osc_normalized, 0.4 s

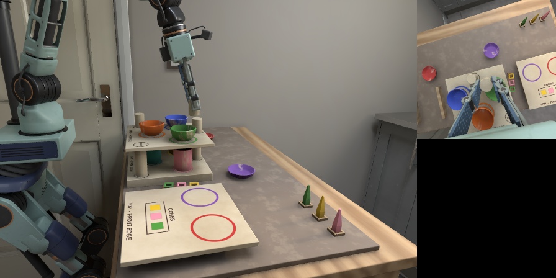R 497 -278 231, 26 -1 -96, -4 -100 0, 30. Base. Camera 317 -1043 366, 27 91 -30, 96 -28 2

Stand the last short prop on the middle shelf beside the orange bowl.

[-0.564, -0.145, -0.042, 0.000, 0.000, 0.000, 0.99, 0.000, 0.000, 0.000]
